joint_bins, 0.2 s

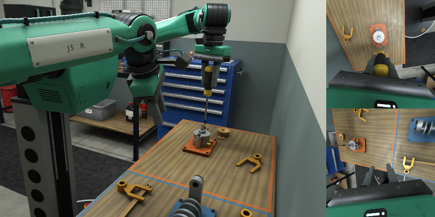R joints 102 72 -88 130 105 -73 55, 453 -240 195, 16 39 -91, 10 -92 -38, 32. L joints 110 24 -94 100 -72 91 137, 538 41 225, 0 1 -100, -88 48 1, 29. Torso joints 602. Base. Camera 616 -777 398, -26 91 -32, 96 29 4

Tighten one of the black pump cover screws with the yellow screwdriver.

128 128 128 128 128 128 128 74 127 128 128 129 127 127 127 0 128 128 128 128
